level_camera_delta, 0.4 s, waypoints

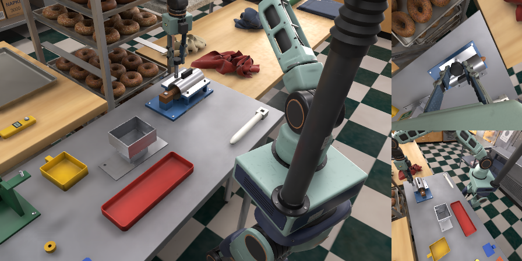R -42 675 1181, 0 100 -1, 83 1 55, 36. Base. Camera 822, 3 66 75, 100 -5 0

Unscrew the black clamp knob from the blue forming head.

R500499500500500500511 B500500500
